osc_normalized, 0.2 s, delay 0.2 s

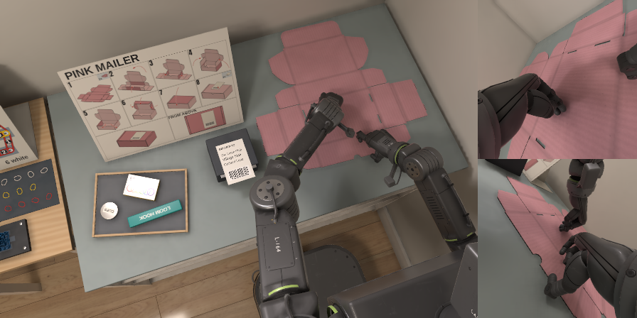R 432 -199 815, 16 4 -99, 94 31 16, 27, tips 13 12 90, 13 67 92, 5 36 62, -8 33 55, -18 32 50. L 568 -144 810, 1 0 -100, -71 71 -1, 0, tips 12 -53 93, 17 -31 100, 4 -32 99, -10 -39 101, -23 -44 92. Base. Camera 202 270 1888, 28 -10 -95, -32 -95 0

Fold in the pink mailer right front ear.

[0.032, 0.000, -0.013, 0.004, -0.001, 0.002, 0.34, 0.000, 0.000, 0.000, 0.000, 0.000, 0.000, 0.000, 0.000, 0.000, 0.000, 0.000, 0.000, 0.000, 0.000, 0.000, -0.002, 0.002, 0.002, 0.000, 0.000, 0.000, 1.00, -0.007, 0.004, -0.002, 0.006, 0.000, -0.001, 0.000, 0.000, 0.000, 0.000, 0.000, 0.000, 0.000, 0.000, 0.000, 0.000, 0.000, 0.000]
